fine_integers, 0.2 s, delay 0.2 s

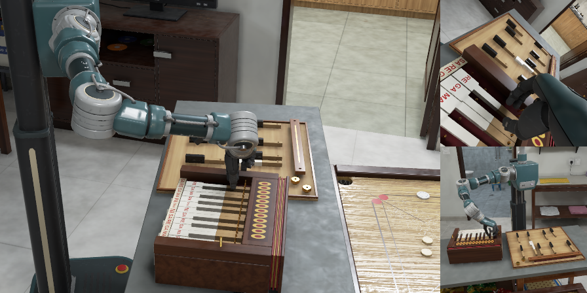R 446 -386 127, 2 -1 -100, 12 99 0, 21, tips 15 29 125, 24 64 125, 7 66 126, -10 41 66, -21 39 60. Base. Camera 229 -1686 960, 12 86 -49, 99 -12 2
44552,-38554,12714,1887,31153,-62,2105,1536,2926,12460,2380,6439,12521,702,6625,12554,-994,4056,6620,-2148,3900,5984,0,0,0

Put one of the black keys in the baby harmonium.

44399,-36586,16933,2570,31095,-62,1977,1551,2879,12438,2327,6477,12515,664,6500,12540,-997,4068,6618,-2105,3976,5942,-23,7,1
